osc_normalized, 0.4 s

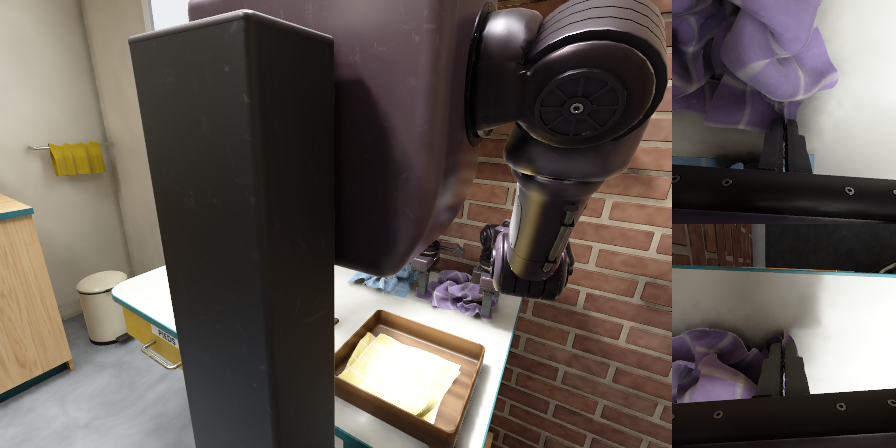R 592 -94 25, 3 0 -100, -99 -13 -3, 2. L 600 83 24, 3 0 -100, -100 1 -3, 2. Base. Camera -297 -196 530, 79 52 -32, 56 -83 1

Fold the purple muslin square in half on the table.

[-0.093, -0.048, 0.392, 0.027, -0.182, -0.211, 0.97, -0.133, 0.030, 0.402, 0.001, -0.190, 0.009, 1.00, 0.000, 0.000, 0.000]
